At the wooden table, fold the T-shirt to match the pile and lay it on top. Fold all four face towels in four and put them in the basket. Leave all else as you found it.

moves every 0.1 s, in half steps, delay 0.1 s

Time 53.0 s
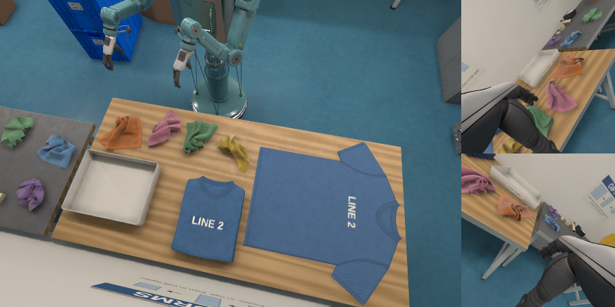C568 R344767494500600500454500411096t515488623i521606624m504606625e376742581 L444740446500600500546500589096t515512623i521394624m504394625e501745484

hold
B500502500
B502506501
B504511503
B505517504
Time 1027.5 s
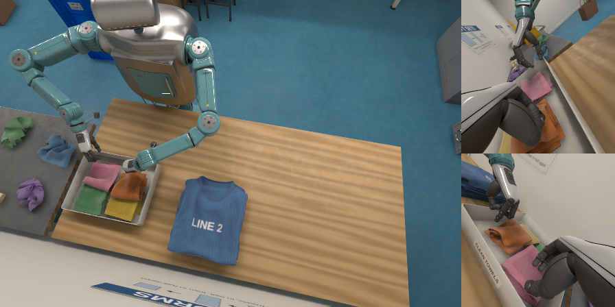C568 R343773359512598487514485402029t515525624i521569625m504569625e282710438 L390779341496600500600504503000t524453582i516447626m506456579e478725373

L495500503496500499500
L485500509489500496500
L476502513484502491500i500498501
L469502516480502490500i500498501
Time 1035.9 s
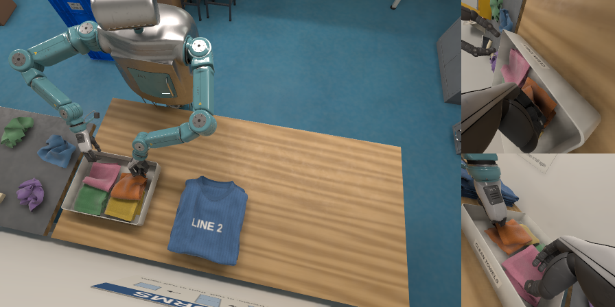C568 R343773359512598487514485402029t515525624i521569625m504569625e282710438 L396788336528582449595471505000t521456581i517452624m506456575e473719371

L505508497498496492500
L505510497498496492500
L506510499
L508510498500498498500
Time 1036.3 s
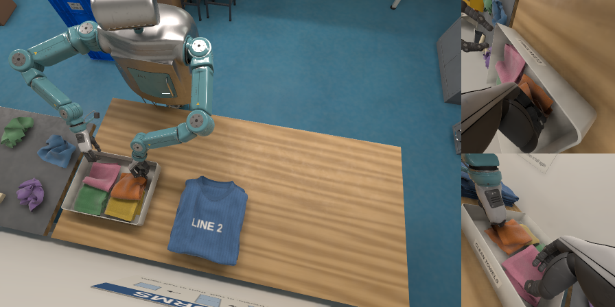C568 R343773359512598487514485402029t515525624i521569625m504569625e282710438 L397790335534580450593465508000t521456581i517452624m506456575e470719371

L508508498
L508508498
L508510498
L508510498
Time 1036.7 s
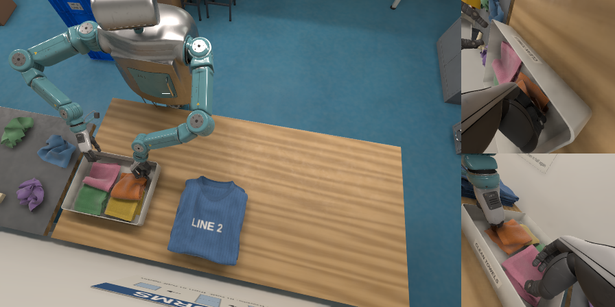C568 R343773359512598487514485402029t515525624i521569625m504569625e282710438 L399791335535579450593465509000t521456581i517452624m506456575e471720371

L508508500
L508504500
L507502503
L507502505
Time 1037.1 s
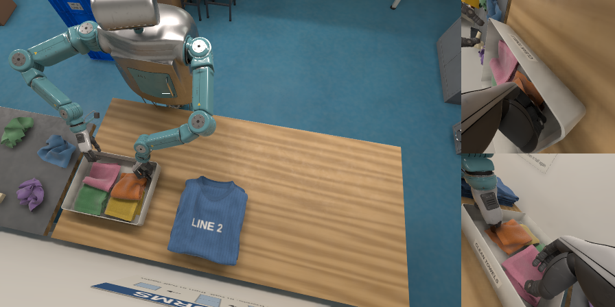C568 R343773359512598487514485402029t515525624i521569625m504569625e282710438 L401793335535579450593465509000t521456581i517452624m506456575e472721371

L506502509
L506500511e506494499
L506500511
L504500509
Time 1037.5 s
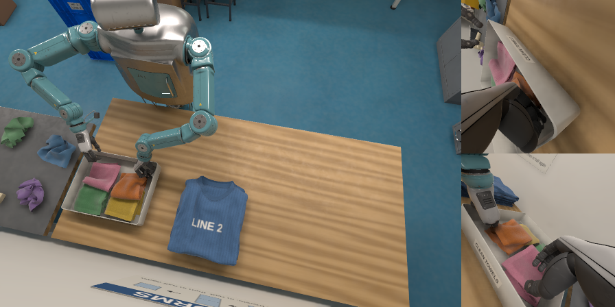C568 R343773359512598487514485402029t515525624i521569625m504569625e282710438 L402793337535579450593465509000t521456581i517452624m506456575e474721371

L504498509
L502494508
L500492508
L500490508
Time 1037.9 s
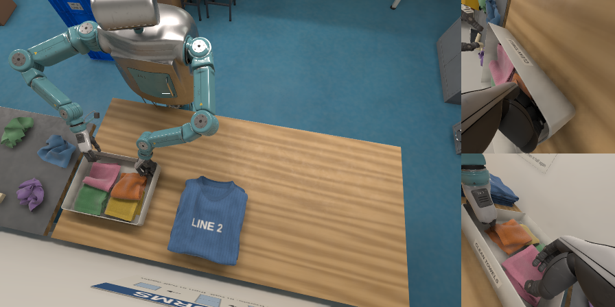C568 R343773359512598487514485402029t515525624i521569625m504569625e282710438 L403793339535579450593465509000t521456581i517452624m506456575e475720371

L499490506
L499490504
L496488503
L496488503
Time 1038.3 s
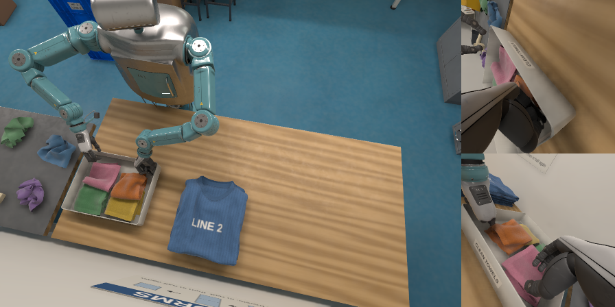C568 R343773359512598487514485402029t515525624i521569625m504569625e282710438 L402791340535579450593465509000t521456581i517452624m506456575e475719371

L497488505
L499490504502500500500
L498490500504500501500
L498490498509500504500
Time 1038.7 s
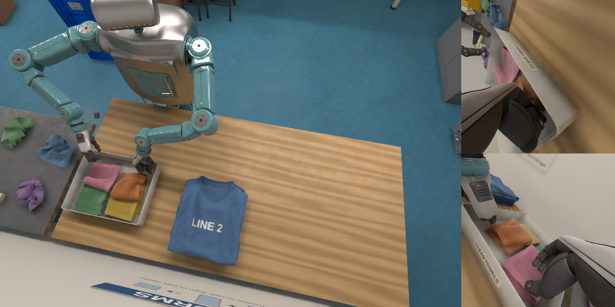C568 R343773359512598487514485402029t515525624i521569625m504569625e282710438 L402788341535579450593465509000t521456581i517452624m506456575e475718371

L496488499509500504500
L496486499511500506500
L496486499511500506500
L496488499511500506500
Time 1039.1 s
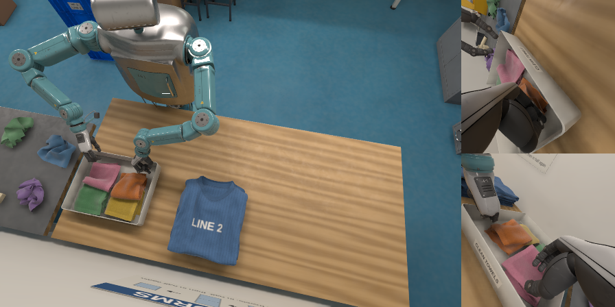C568 R343773359512598487514485402029t515525624i521569625m504569625e282710438 L401786341532584456594467506000t521456581i517452624m506456575e476717371

L494490499511502506500
L493490497513502506500
L493490497513500506500
L493490497513500506500
